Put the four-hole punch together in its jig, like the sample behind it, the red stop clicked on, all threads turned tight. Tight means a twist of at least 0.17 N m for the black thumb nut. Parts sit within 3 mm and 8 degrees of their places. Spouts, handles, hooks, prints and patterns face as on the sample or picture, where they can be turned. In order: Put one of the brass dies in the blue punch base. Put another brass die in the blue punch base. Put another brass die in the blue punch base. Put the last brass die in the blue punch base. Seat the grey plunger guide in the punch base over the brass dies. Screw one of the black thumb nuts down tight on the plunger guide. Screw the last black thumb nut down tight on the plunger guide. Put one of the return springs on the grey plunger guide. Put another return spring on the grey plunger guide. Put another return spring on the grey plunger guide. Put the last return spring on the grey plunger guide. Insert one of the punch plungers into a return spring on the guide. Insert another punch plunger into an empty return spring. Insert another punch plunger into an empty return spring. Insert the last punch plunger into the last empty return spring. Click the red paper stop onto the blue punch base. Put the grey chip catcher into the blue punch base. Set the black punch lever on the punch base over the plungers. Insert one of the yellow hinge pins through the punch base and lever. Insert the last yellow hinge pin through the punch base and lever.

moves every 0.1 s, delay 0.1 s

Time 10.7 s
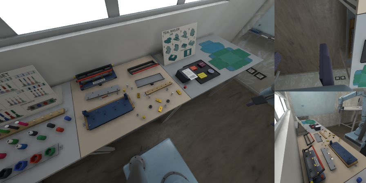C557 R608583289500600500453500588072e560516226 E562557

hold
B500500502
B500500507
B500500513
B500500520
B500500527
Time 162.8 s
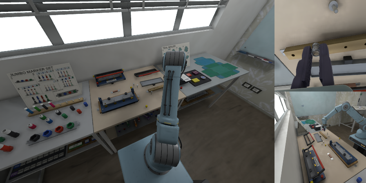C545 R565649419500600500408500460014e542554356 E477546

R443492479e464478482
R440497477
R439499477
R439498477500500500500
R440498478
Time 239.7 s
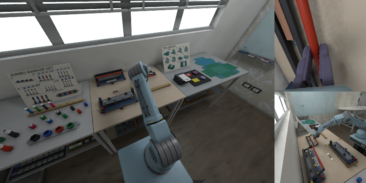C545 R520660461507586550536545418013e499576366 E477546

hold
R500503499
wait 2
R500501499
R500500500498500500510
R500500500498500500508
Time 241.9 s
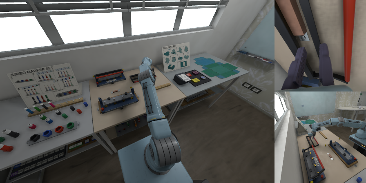C545 R515658469490596524538526411024e514594376 E477546

R498505500
hold
hold
hold
hold
hold
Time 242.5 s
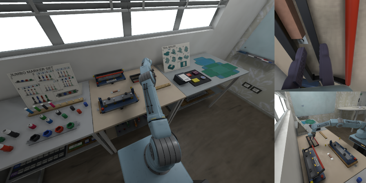C545 R515660470490597524538526411024e515598377 E477546

R499506502502500501500
R498512503504501502500
R498513503
R498510503501500500484
R500507502
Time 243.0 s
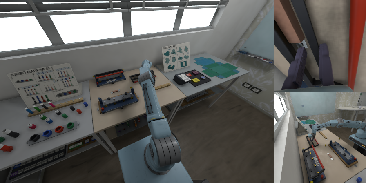C545 R514664471488595528537530412024e514599377 E477546

hold
hold
hold
hold
R501499499
R501490499
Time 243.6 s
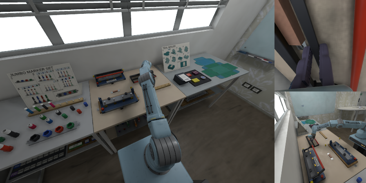C545 R514665471488595528538531412014e514600377 E477546

R501478499
R499465498
R497460495
R491460485499500500500
R484466474498500499500e480452480
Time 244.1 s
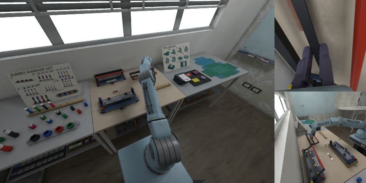C545 R514652470488595528537530412013e514592375 E477546

R478477464497500499500
R475488459496500498500
R472492454496500498500
R469492450496500498500
R469492447495500498500
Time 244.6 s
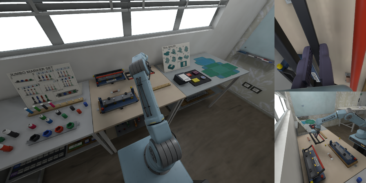C545 R502641450491597522538524411013e499568361 E477546

R467493445495499498500
R467493445495500498500
R467492445495500498500e480473462
R466492446495500498500e483475462
R466492446495500498500
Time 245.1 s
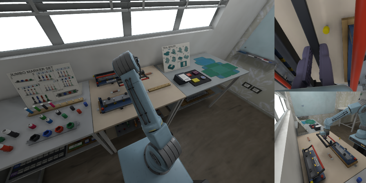C545 R484637421494599514539515409013e485551341 E477546

R467493446495500498500
R467492446495500498500
R468492448495500498500
R469493450496499498500
R473499457496499498500
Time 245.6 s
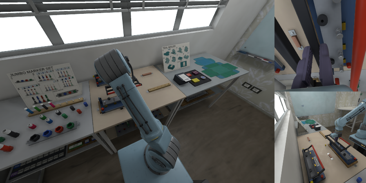C545 R466633391498600505539505408013e477540319 E477546

R480509469497500498500
R488515482
R495515492
R499510499
R500504501
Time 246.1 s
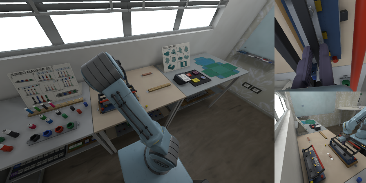C545 R457638376500600501540500408013e473540311 E477546

hold
hold
R499501500496500498500
R499502500493500497500
R499502501495500498500
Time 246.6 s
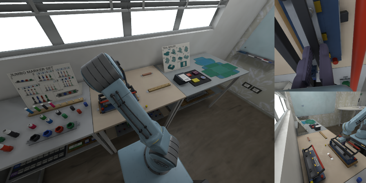C545 R457639376501600498540498408013e471541312 E477546

hold
hold
hold
R500500500500500501500
R501502500500501502500
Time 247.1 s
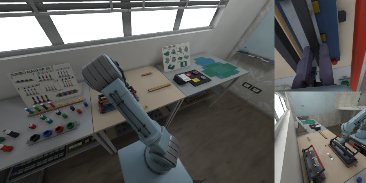C545 R457640376503600494540493408013e471542314 E477546

R501503500
R500504500
R501503500
R502501501
R502501501500500499500
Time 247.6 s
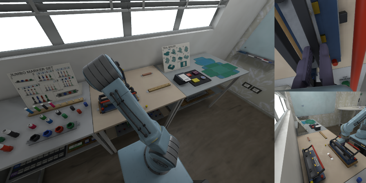C545 R458641376501600494539493408013e471543315 E477546

R501503500500500498500e499502502
R500505500e499502502
R500505500e498502502
R500505500501500500500e498502501
R499505500e498502501
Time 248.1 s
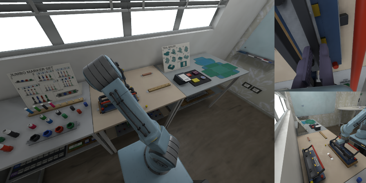C545 R458644376503600494539493408013e470544316 E477546

R499503501
R499502502
R499502502
R499502501
R500502500
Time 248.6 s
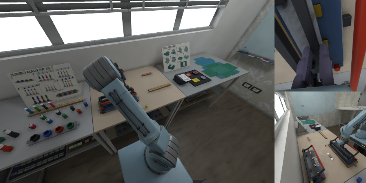C545 R457646377503600494539493408013e469545317 E477546

R500503500500500500500
hold
hold
R500500500500500500510
R500500500500500500507
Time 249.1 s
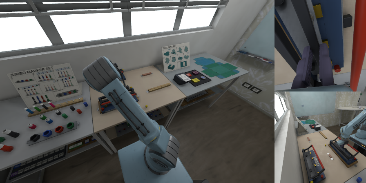C545 R457647377503600494539493408014e469546317 E477546

hold
R500500500
R500498500
R500490499
R502482501500500498511
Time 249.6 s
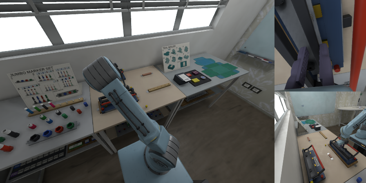C545 R457646377503600494539493408020e469545317 E477546

R509482513503502491500
R517489528506504483500
R525497540509505474500
R531503549511506468500
R532505553512507465500
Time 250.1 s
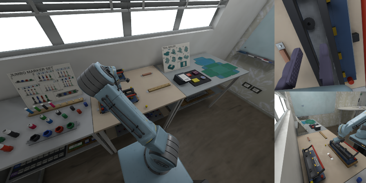C545 R466640391533594503531493405031e462551317 E477546

R532505553512507465500e470568528
R530507548511507468500e480568531
R526510541510506473500
R518518529507503480500e490560521
R510524516504501488500e491552511
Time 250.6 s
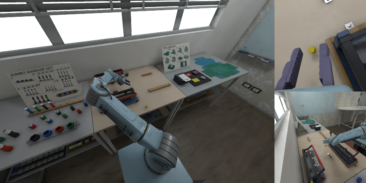C545 R482644416580559512515499401031e448587331 E477546

R504521506e493536504
R501516502e496521502
R500508500500500500500
hold
R500500500
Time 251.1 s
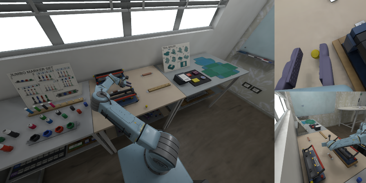C545 R483653419584553512515500401031e445603334 E477546

hold
R500501500
R500505502
R500510503e500512504
R500512503e499516503
R500511502e499513500
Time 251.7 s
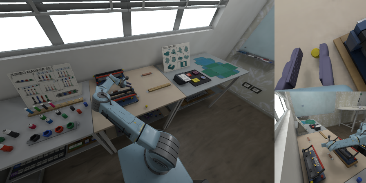C545 R483656420584553512515500401031e445606335 E477546

R500509501e499511501
R500507501500500500478e500507501
R500504500e500503501
hold
R500500500
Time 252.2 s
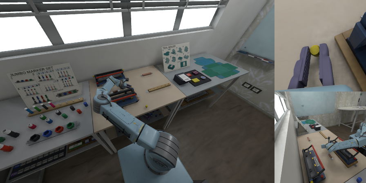C545 R483659420584553512515500401017e445611336 E477546

hold
hold
R500498500
R500490500500500501500
R500480500499500503500
R500471499497498511500
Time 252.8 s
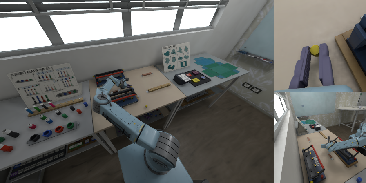C545 R483658420584554512515500401016e445609335 E477546

R501468498494497521500
R506474495492497529500
R511484492491496533500e533429505
R513491490490496534500e543433509
R514495489490496535500
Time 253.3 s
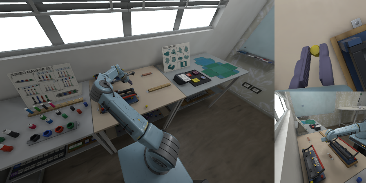C545 R486644418548587507523495403016e459573337 E477546

R514496489490496535500
R515495488490495535500
R514495488490495535500
R514495488490496535500
R513498489491497532500
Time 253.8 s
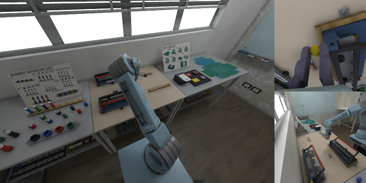C545 R493641412492599492534495406016e484554344 E477546

R511504491493497526500
R508514494495498518500
R506522496496499511500
R502521498498499505500
R501515499
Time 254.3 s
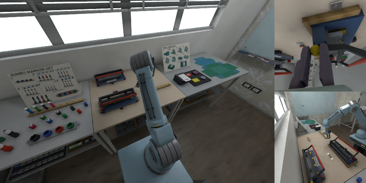C545 R498645407452586480539500408016e504555354 E477546

R500508500
hold
hold
hold
R498500499
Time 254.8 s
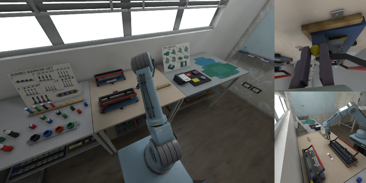C545 R498650407451585479540500408016e504557356 E477546

R496500498
R495500498
R495500498
R494500498
R494500498
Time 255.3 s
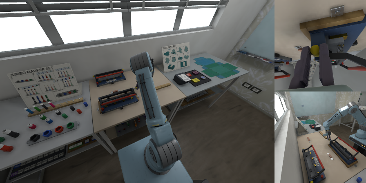C545 R496650406451585479540500408016e503556355 E477546

R493500497
R492500496
R492500496
R493500497
R495500498
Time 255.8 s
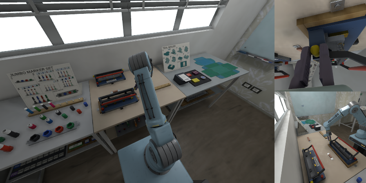C545 R492650405452585480539500408016e501555354 E477546

hold
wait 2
R495500498
R493500497
R492500497
R493500497
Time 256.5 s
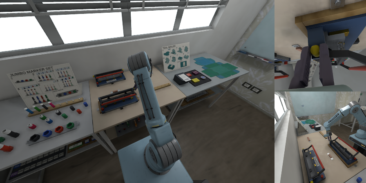C545 R491650404452585480539500408016e500555353 E477546

hold
hold
R496500499
R498500500500499501510
R499500500500499501509
hold
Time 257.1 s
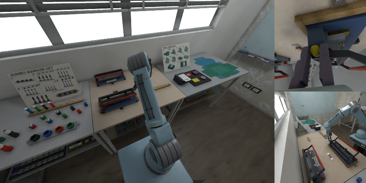C545 R491650404452585480540500408019e500555353 E477546

hold
R500499500
R501490500
R503480500
R504471499501499499500
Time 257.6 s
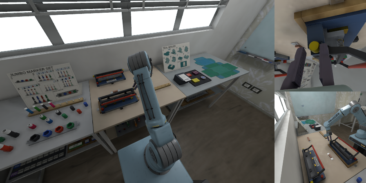C545 R491646404451585479540501408025e501554352 E477546

R503468498502496499507
R503473496505489498500
R506483493509482496500
R509492489514475494500
R511498487517469493500
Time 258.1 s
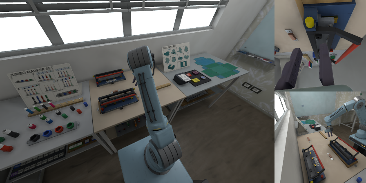C545 R494634402460589480558508419032e502546345 E477546

R512502487517467493500
R512503488518466493500
R512503488518466492500
R511503488518466492500
R511503489518466493500
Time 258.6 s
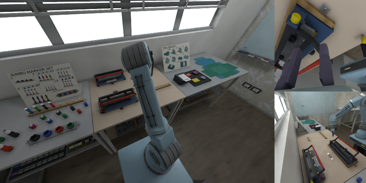C545 R500635395482598494595516475032e498538334 E477546

R512502489518466493500
R511502489518467493500
R509502489517468495500
R507501490513472501500
R505501491508476507500
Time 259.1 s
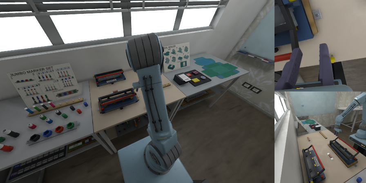C545 R506636389488597519592504539032e503530322 E477546

R504501492506477510500
R503501491506477512500
R503500490505477513500
R504500489505475514500
R505501487506471516500
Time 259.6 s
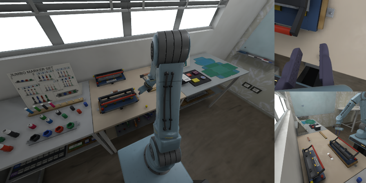C545 R508636383459589519564514575032e522527323 E477546

R506501485507468517500
R506500483507466518500
R507500483507465519500
R508503483507466519500e529519525
R508506482507467518500e531522525
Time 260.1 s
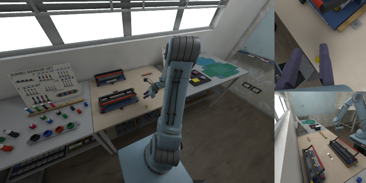C545 R511636375428569493503513599032e536532333 E477546

R507512484506472515500e525523525
R506519488505478512500
R503527493503486507500
R502531496501493503500
R501526498
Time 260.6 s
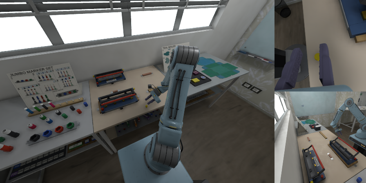C545 R514646368422553467461500592032e548545346 E477546

R500517499
R500508500500500500500
hold
R500500500
hold
R500501500
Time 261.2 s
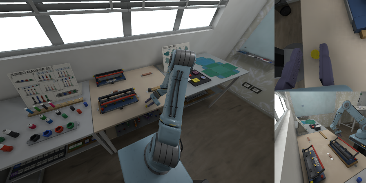C545 R515653368422553466460500592032e549551352 E477546

R501504498
R501508497
R501511497
R501511499
R501509500
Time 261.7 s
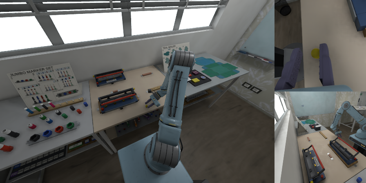C545 R515656367422553466460500592032e550553354 E477546

R501506499500500500477
R500504499
hold
hold
hold
